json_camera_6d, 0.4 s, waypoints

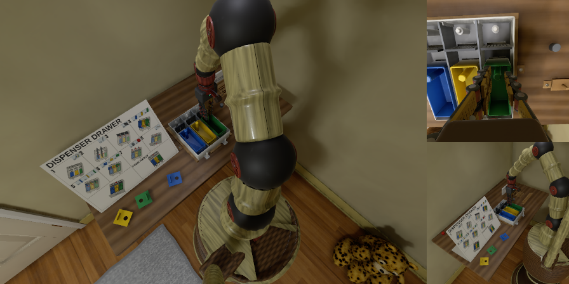R -30 -144 953, 0 51 86, 75 -58 34, 25. Base. Camera 860, 0 -49 -87
{"arm": {"position": [-0.030, -0.144, 0.953], "rotation": [-0.666, -0.643, 0.379, 0.746, -0.575, 0.335], "gripper": 0.025}, "base": [0.000, 0.000, 0.000]}

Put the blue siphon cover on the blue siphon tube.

{"arm": {"position": [-0.043, -0.133, 0.920], "rotation": [-0.665, -0.648, 0.372, 0.747, -0.576, 0.333], "gripper": 0.020}, "base": [0.000, 0.000, 0.000]}
